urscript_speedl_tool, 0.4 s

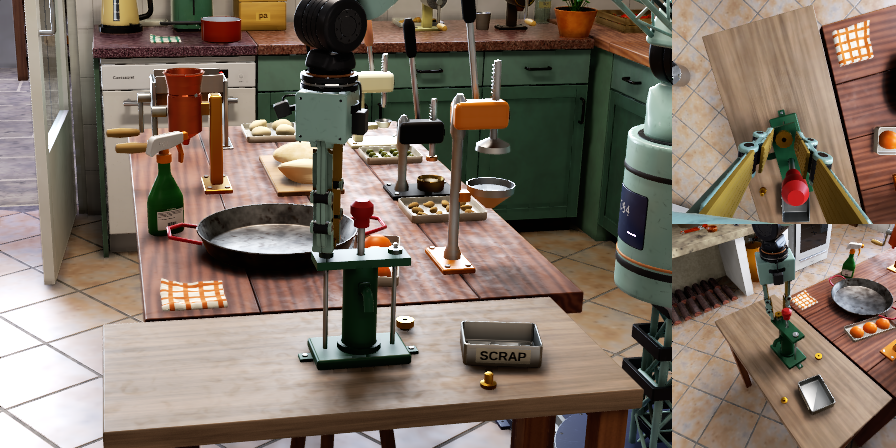R -7 580 1721, 0 100 0, 21 0 98, 42. Camera 1562, 0 31 95, 100 -1 0

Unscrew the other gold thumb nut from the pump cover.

speedl(in_tool([0.000, 0.000, 0.000, 0.01, -0.01, 0.71]), a=5)
rq_move(238)
